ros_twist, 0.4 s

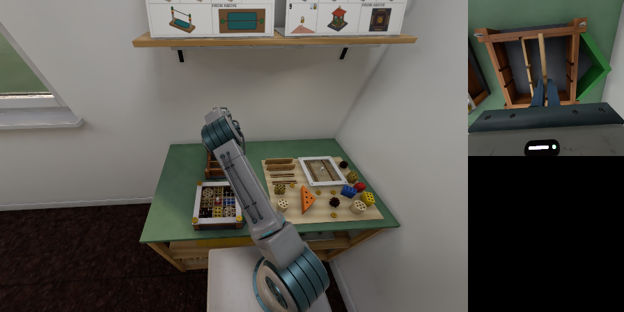R 696 157 122, 0 0 -100, 100 -2 0, 5. Base. Camera 4 144 772, 69 -5 -72, -7 -100 0

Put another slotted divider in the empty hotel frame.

twist: {linear: {x: 0.003, y: 0.001, z: -0.013}, angular: {x: 0.00, y: 0.02, z: 0.00}}
gripper: {position: 0.000}
cmd_vel: {linear: {x: 0.000, y: 0.000}, angular: {z: 0.000}}
